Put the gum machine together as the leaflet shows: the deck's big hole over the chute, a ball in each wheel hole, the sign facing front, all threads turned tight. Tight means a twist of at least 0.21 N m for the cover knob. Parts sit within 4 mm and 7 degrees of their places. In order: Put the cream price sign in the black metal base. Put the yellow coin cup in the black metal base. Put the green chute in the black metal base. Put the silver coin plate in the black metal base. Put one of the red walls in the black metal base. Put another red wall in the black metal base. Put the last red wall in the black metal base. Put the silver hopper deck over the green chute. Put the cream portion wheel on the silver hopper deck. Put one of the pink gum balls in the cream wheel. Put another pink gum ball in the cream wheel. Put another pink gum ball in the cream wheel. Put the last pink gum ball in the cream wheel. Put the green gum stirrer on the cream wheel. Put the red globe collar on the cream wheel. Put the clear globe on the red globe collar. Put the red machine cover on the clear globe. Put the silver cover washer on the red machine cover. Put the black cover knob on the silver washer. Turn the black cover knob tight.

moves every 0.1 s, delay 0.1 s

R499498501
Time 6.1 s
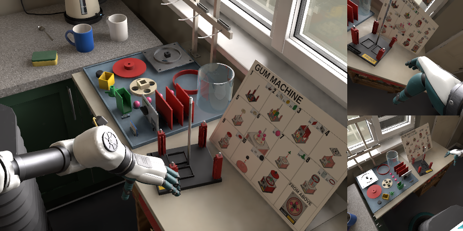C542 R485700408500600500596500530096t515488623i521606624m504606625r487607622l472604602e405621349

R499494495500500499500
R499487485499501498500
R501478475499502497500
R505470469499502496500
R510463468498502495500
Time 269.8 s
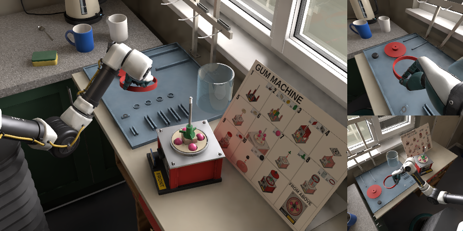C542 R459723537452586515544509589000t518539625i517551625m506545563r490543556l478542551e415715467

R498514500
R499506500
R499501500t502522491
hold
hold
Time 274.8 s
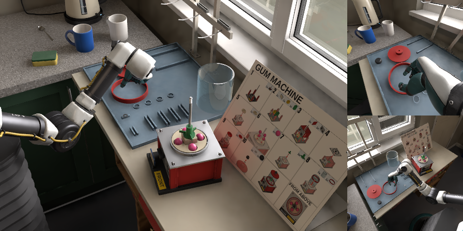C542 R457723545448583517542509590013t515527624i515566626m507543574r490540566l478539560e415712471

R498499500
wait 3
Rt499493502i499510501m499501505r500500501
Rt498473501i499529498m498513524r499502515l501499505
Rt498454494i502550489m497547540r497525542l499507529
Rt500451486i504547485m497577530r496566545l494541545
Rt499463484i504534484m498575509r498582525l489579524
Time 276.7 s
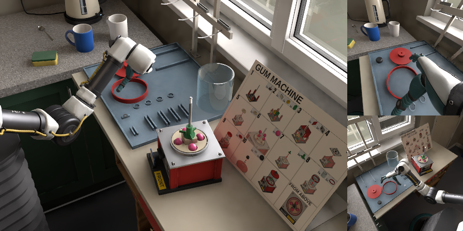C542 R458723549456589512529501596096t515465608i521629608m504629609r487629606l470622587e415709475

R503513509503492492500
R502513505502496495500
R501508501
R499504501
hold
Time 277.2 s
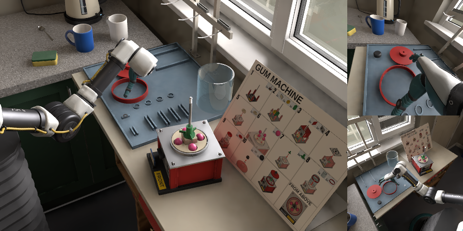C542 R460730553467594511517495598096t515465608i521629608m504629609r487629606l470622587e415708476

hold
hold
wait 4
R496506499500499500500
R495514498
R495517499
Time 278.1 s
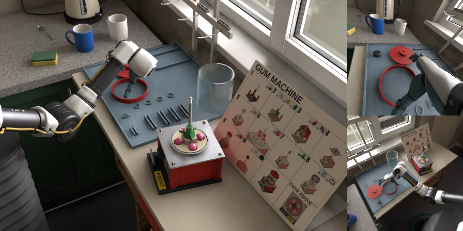C542 R460731553467594511517495598096t515465608i521629608m504629609r487629606l470622587e414708476

R497514500
R499508500500500499500
hold
hold
hold
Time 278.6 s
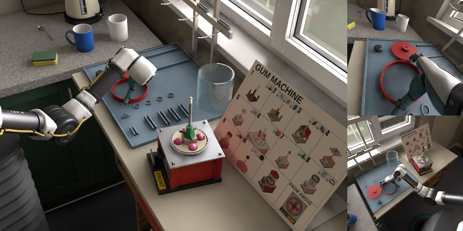C542 R459738553467594511517495598096t515465608i521629608m504629609r487629606l470622587e413710475

hold
Rt500503503i500494505m500495504r500496504l502495506
Rt500506505
Ri500493505m500495504r500495504l501495505
Rt500504503i500493505m500495504r500495504l500495505
Rt500498498i500494504m500495504r500495504l500495504
Ri499500500m500495504r500495504l500495504
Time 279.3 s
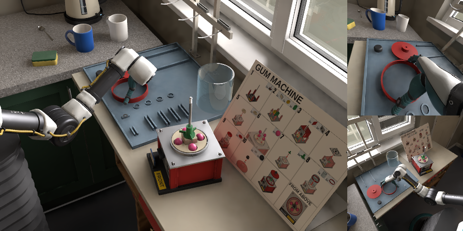C542 R459738553467594511517495598096t515470612i521621614m504623614r487624611l472614595e413710475

R498499500i500501499m500495504r500495504l500496503
Rm500495504r500494504l500495503
Rm500494503r500494504l500496503
Rt500502501i500498501m500498500r500496502l500502499
Rt500507505i500495503m500498500
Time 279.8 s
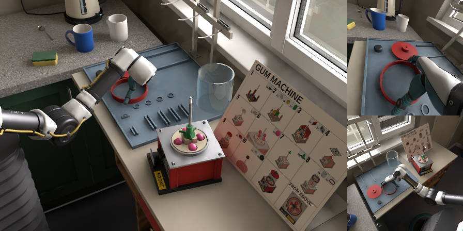C542 R459738553467594511517495598096t515467609i521621614m504616620r488615617l472607601e413710475

Rt500513508i499492504m500497500r500499500
Rt499506504i500496502m500498501
Rt499504502i500494503m500494502r500496502l500498501
Ri500492504m501491503r500495503
Rt498502501
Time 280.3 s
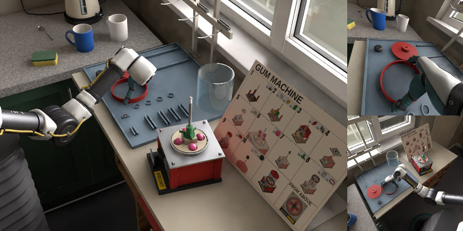C542 R459738553467594511517495598096t516474615i521619616m504617620r488614617l472609599e413710475

Ri499491504r500496501
Rt498503502m500491503r500495502
R498496500
R498491500t497504501i499489504m501490502r500496501
R499486500t496505501m501489502r500495502
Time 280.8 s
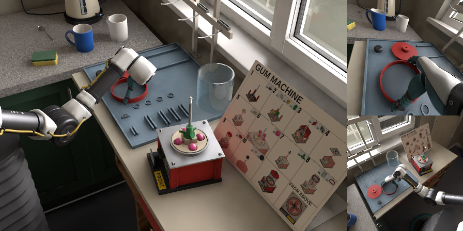C542 R459737553467594511517495598096t517475616i521618617m503616621r487613619l472608600e413710475

R499484500
R499487500t495504501m502487502
R499491500i500499501m501486503r502492502
hold
hold
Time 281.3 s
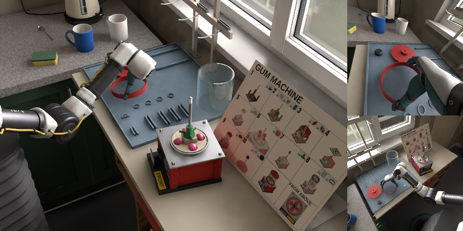C542 R459732553467594511517495598096t516477617i521610620m504617620r487613619l472608600e413709476

R498498500
Rm501485503
hold
R499498500
hold
Rt497503501i499500500m501484503
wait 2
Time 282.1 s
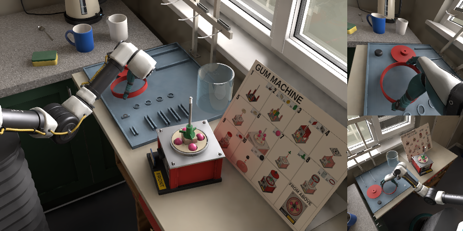C542 R459732553467594511517495598096t516477617i521610620m504617621r487613619l472608600e414709476

Rt495503501i501503498m501489503
Ri503508497
Ri504508497
Rt497504501i503507497
Ri500506497
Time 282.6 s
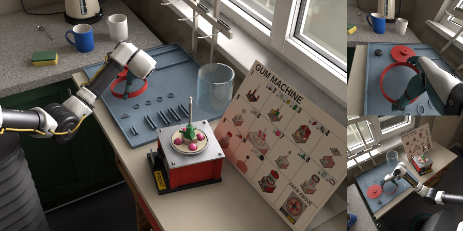C542 R459732553467594511517495598096t516477617i525618617m504617621r487612619l472608600e414709476

Ri499505497
Ri499505497
hold
hold
R499489499
R500479497
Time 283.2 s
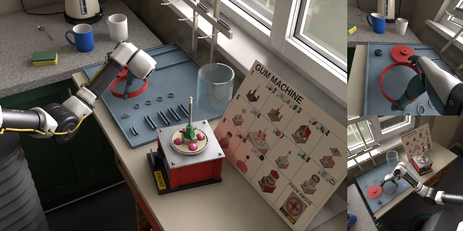C542 R459732553467594511517495598096t517477617i524625613m504617621r487612619l472608600e414709476

R505470489500501500500
R510467480
R516463469500503501500
R520461462501504502500
R523461457501505503500
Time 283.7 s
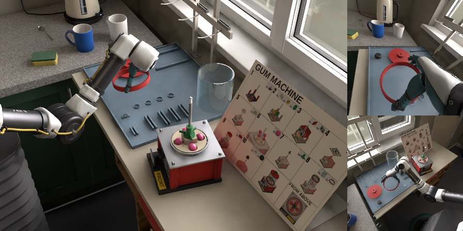C542 R463719545467594511519495598096t516477617i524625613m504617621r487612619l472608600e419708473

R524461455501506503500
R524462455501506502500
R524463455501506502500
R524463455501506503500
R525463454501506503500
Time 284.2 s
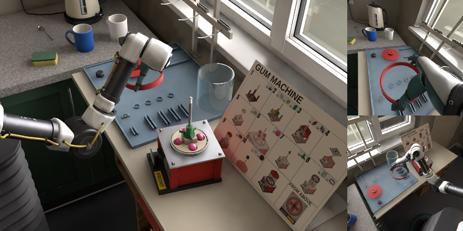C542 R476700523465592517529493596096t516477617i524625613m504617621r487612619l472608600e435705456

R525463454501506502500
R525464454502506502500
R525464454502507502500
R525464454502507502500
R525466454501506502500
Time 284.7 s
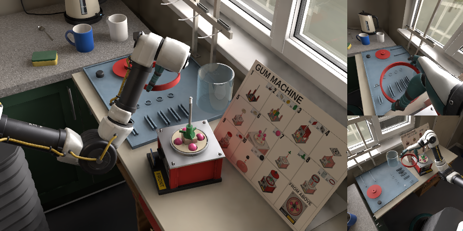C542 R490682500464590523540492592096t516477617i524625613m504617621r487612619l472608600e449694433

R526467453501506502500
R527469452501506502500
R527474450502506502500
R527485448502505502500
R526499450501504501500
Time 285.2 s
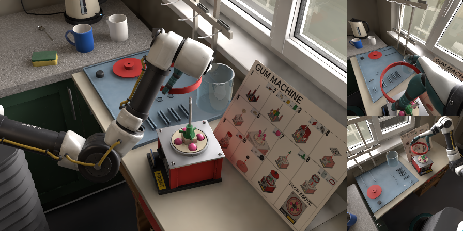C542 R504667476463588530549492587096t516477617i524625613m504617621r487612619l472608600e456679415

R516524467501503501500
R506546486
R499559497
R498560500
R498556501
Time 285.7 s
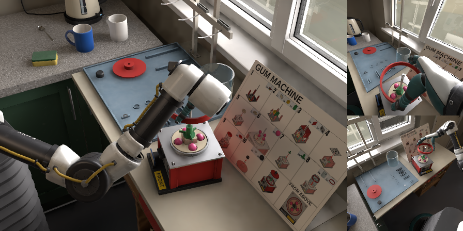C542 R512682462463587533553491584096t516477617i524625613m504617621r487612619l472608600e452680400

R498548500
R498538500
R498528500
R498515500
R498506500
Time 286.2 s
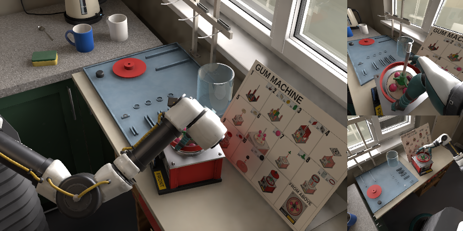C542 R511705462463587533553491584096t516477617i524625613m504617621r487612619l472608600e447688395

hold
hold
hold
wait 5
R499501500
R499505500
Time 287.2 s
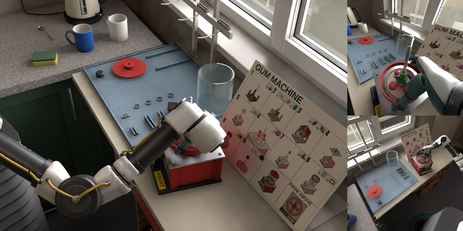C542 R511707462463587533553491584096t516477617i524625613m504617621r487612619l472608600e446688394

R498506500
R498505500
R498503500
R499502500
R499501500
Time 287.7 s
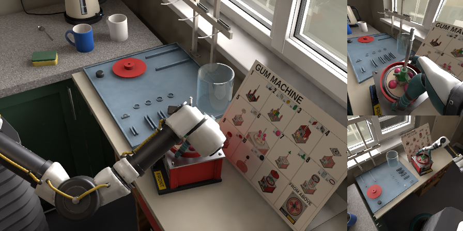C542 R511710462463587533553491584096t516477617i524625613m504617621r487612619l472608600e446690394

R498499500
hold
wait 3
Rt497503501i500503498m500492502r501495502
Rt499501500i500501499m500497501r500498501
Rt497499499m500501499r500501499l500501499
